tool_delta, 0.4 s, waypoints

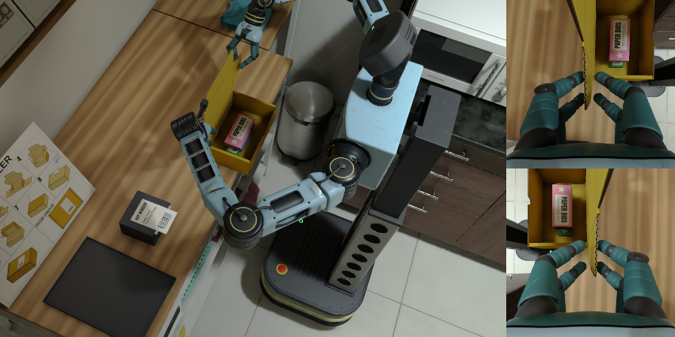R 63 1328 1215, -26 85 -47, -92 -7 37, 14, tips 18 -15 131, 19 16 131, -19 14 131, -19 -14 131. L -51 1329 924, 12 84 52, 94 8 -34, 12, tips 19 14 131, 19 -14 131, -19 -13 131, -19 12 131. Base. Camera 1520, 7 85 52, 100 -8 0

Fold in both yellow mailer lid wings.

R500500500500500500488t500506500i500494500m500492500r500508500 L500500500500500500488t500492500i500507500m500506500r500493500 B500500500
